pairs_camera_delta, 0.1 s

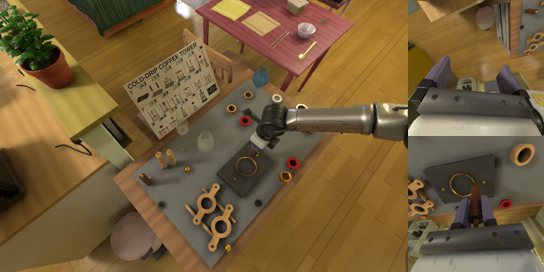R 202 32 736, 0 45 89, 71 -63 32, 23. L -525 141 230, 0 45 89, 97 -23 11, 94. Base. Head -15 63. Camera 839, 0 -45 -89

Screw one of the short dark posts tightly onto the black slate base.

R: position x=+23 y=-3 z=+15 rotation rx=+0.0 ry=-1.8 rz=-3.6 grip=-8 | L: position x=+0 y=+0 z=+0 rotation rx=+0.0 ry=+0.0 rz=+0.0 | base forward=+0 left=+0 turn_left=+0.0 | head pan=+0.2 tilt=+0.0
